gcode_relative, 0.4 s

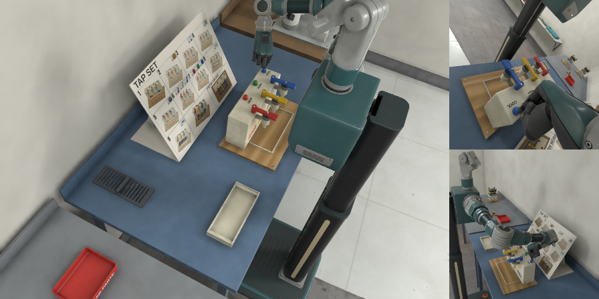R 349 -380 995, 0 1 -100, -50 87 1, 0, tips 21 44 80, 18 44 123, 6 43 75, -10 40 66, -22 39 60. Base. Camera 11 794 2042, 22 -56 -80, -89 -45 7

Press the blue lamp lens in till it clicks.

G91 G1 X-0.3 Y0.3 Z6.1
M100 (index) -0.5 1.0 0.5
